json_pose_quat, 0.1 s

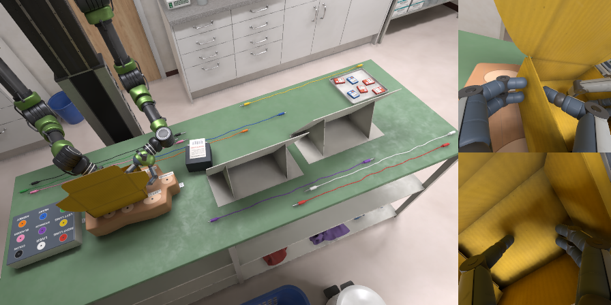R 561 -41 105, 10 -8 -99, -52 -85 2, 66, tips 0 -42 145, 12 41 147, -12 42 146. L 606 96 135, 76 -51 -41, -39 -85 35, 19, tips 0 16 128, 12 -19 130, -12 -22 128. Base. Camera 1289 301 1078, -57 17 -81, 41 91 -9
{"right": {"position": [0.561, -0.041, 0.105], "rotation": [0.027, 0.960, -0.271, 0.060], "gripper": 0.066, "thumb": [0.000, -0.042, 0.145], "index": [0.012, 0.041, 0.147], "middle": [-0.012, 0.042, 0.146]}, "left": {"position": [0.606, 0.096, 0.135], "rotation": [0.257, 0.835, -0.087, 0.479], "gripper": 0.019, "thumb": [0.000, 0.016, 0.128], "index": [0.012, -0.019, 0.130], "middle": [-0.012, -0.022, 0.128]}, "base": [0.000, 0.000, 0.000]}

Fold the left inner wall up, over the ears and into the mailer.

{"right": {"position": [0.559, -0.042, 0.091], "rotation": [0.025, 0.961, -0.270, 0.060], "gripper": 0.051, "thumb": [0.000, -0.040, 0.146], "middle": [-0.012, 0.027, 0.146]}, "left": {"position": [0.608, 0.095, 0.131], "rotation": [0.259, 0.836, -0.088, 0.476], "gripper": 0.004, "thumb": [0.000, 0.007, 0.123], "index": [0.012, -0.007, 0.125], "middle": [-0.012, -0.020, 0.127]}}
